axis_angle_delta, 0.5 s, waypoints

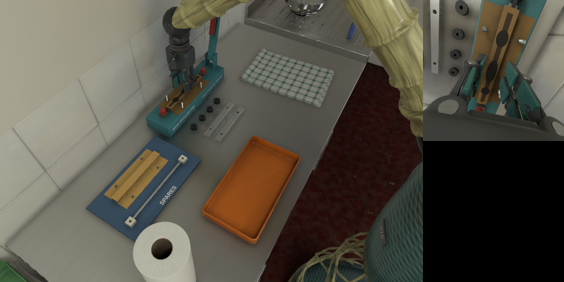R 810 -425 105, 0 0 -100, 95 -31 0, 36. Base. Camera 520 365 832, 15 -60 -78, -97 -23 -1

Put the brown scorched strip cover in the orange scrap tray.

position: 0.0 0.0 -2.4; rotation: -0.18 0.94 0.29 0.1
base: 0.0 0.0 0.0
